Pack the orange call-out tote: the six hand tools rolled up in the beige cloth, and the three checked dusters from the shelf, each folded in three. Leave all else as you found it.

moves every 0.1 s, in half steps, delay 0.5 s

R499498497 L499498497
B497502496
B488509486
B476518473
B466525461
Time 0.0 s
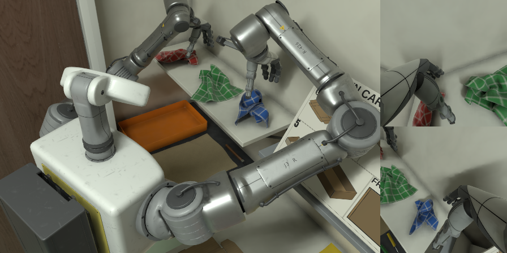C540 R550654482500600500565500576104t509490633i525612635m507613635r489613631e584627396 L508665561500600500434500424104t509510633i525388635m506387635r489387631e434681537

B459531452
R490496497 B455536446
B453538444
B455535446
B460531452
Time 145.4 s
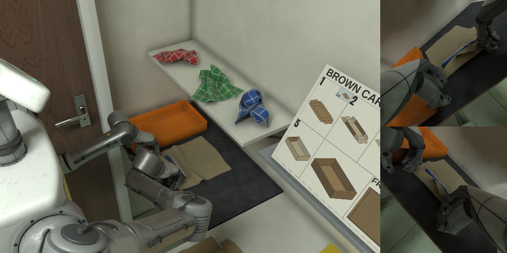C540 R475774487494600494570508571031t515527634i525574635m507574635r489575632e499699394 L453774527493600496411492456032t515473635i525425635m506425635r489425631e364735467

R489498484 L483500490
R490500485e504498498 L485500491
R492500486 L486500492
R493498489 L488500493
R495498490 L490500494
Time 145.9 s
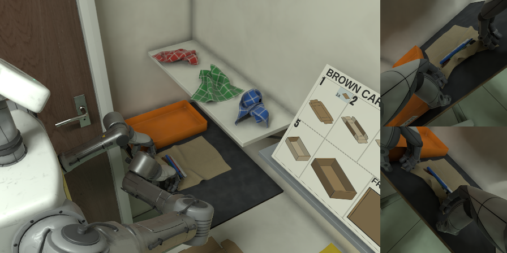C540 R472774484494600494570508571031t515527634i525574635m507574635r489575632e500700392 L449774525493600497411492456031t515473635i525425635m507426636r489425631e360735465

hold
hold
Lm500500499
hold
hold
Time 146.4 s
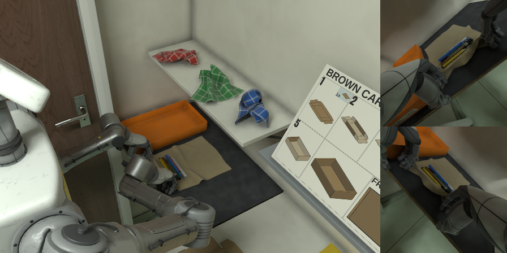C540 R470774481494600494570508571031t515527634i525574635m507574635r489575632e501701391 L445774523493600496411492456031t515473635i525425635m507426636r489425631e357734463

hold
Lm500500501
R498494499
R498488499504502498500 L495500497
R498482499506502494500 L491500495
R500480500507504492500 L489500491
R501480503508504491500 L489500491
R501484503510504492500 L491500492
R503488502511504490500 L491500492
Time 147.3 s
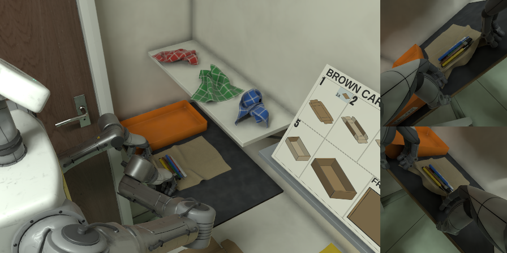C540 R470774480494600494570508571031t515527634i525574635m507574635r489575632e501701391 L445774523492600496411492456031t515473635i525425635m507426635r489425631e357734463

R507494504512504488500 L491500492
R512498507513506487500 L491500492
R516500512515508483500e485502510 L492500493
R521500515516508481500 L496498495
R525500517516508481500 L499496497
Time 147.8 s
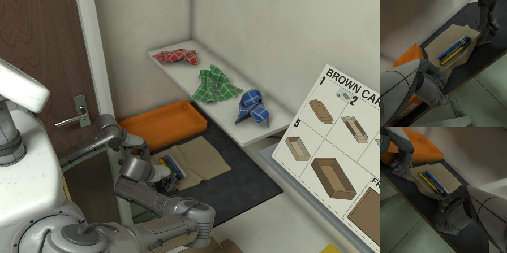C540 R470770482501600501573499569031t515527634i525574635m507574635r489575632e500701391 L443774522493600496411492456031t515473635i525425635m507426635r489425631e355734462

R527500516516508481500 L499494497
R526500515515508483500 L501490498501500498500
R521500512511506486500 L501488498
R514500508508504491500 L501488498501500498500
R509502505506502494500e487512499 L502490501501500498500
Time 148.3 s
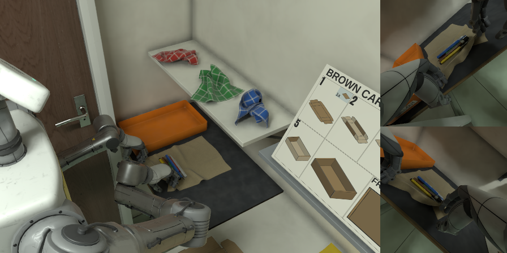C540 R475769485515598512575480563031t515527634i525574635m507574635r489575632e498702392 L441774521492600496411492456031t515473635i525425635m507426635r489425631e353734461

R504504500e488518493 L503494502502500497500
R503506499e488514493 L508494502
R501506498 L511494504502500497500
R501508498 L516496508503500495500
R501510498 L517498510503500495500
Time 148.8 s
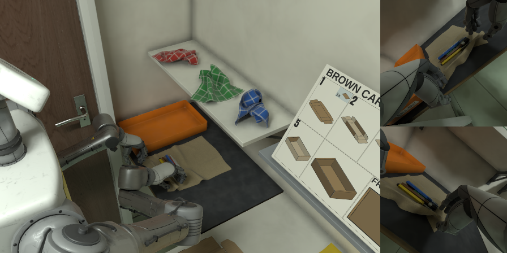C540 R482769490530593522575463555031t515527635i525574635m507574635r489575632e493704394 L441772521494600497411493456031t515473635i525425635m507426636r489425631e353734461

R499508497 L517496510503500495500
R499506497 L517496510503500495500
R499504497t500499500 L518496509503500495500
R499504497 L518496509503500495500
R500504496 L514498508
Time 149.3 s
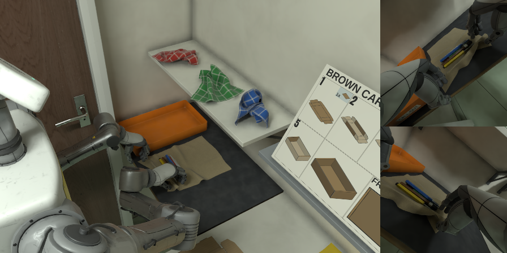C540 R482771491530593522575462555031t515527635i525574635m507574635r489575632e491706393 L444771523497600498410496456031t515473635i525425635m507426636r489425631e355734461

R499504495t500497500 L509498505501500498500
R497504493499500502500 L504498500501500498500
R496504491t499495501 L501498498
R495502490498498503500t499494501
R495502490495498504500t499493501
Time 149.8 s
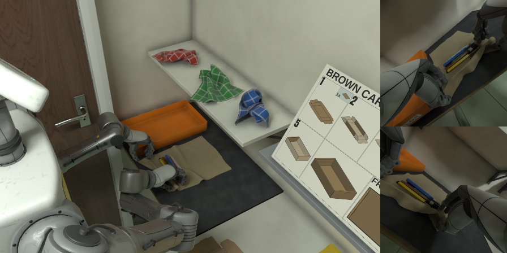C540 R482773490530593522575462555029t515529634i525574635m507574635r489575632e490707393 L449771526501600501410501456031t515473635i525425635m507426636r489425631e358734463

R495502490495498504500t498492501
R493502489497498505500t498491502
R491502488497496505500t498490502 L501500498
R491502488494496506500t498490502
R492504486494498506500t498489501
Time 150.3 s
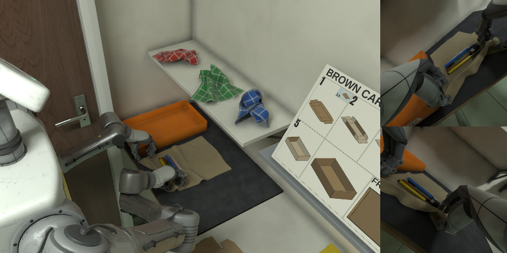C540 R481773489528594521575465556027t515531633i525574635m507574635r489575632e491707392 L451771527502600501410502456031t515473635i525425635m507426636r489425631e359735463

R492504486496498507500 L499500497
R491504488496498507500t498489501
R493504489495496504500t498489502
R493504489495496504500 L498498499
R493504489497498505500
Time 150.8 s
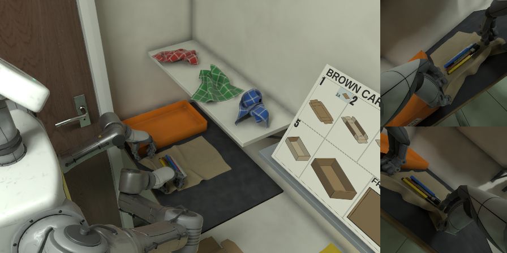C540 R479773487524595518575470559028t515530634i525574635m507574635r489575632e493707390 L451771527502600501410502456031t515473635i525425635m507426636r489425631e359735463

R495506490497498505500t498489501
R496506491 L499498497
R497506493497500501500e502496504
R497504493
hold
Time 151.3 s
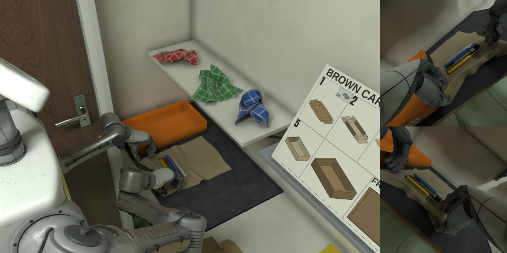C540 R477773485518597515575476562030t515528634i525574635m507574635r489575632e496707388 L451772527502600501410502456031t515473635i525425635m507426636r489425631e359735463

Rt498488501 L501498498
hold
R500504496499500502500t500499501i500497500m500497500r500496500 Lt501496500i500502501m500504500r500503500
R499506497498500503500t500503500i500496500m500496500 L498500499500502500500t500497499i500501500m500501499r500504500
R499506497496500507500t501504500 L498504499t501492498i500503499m500503499
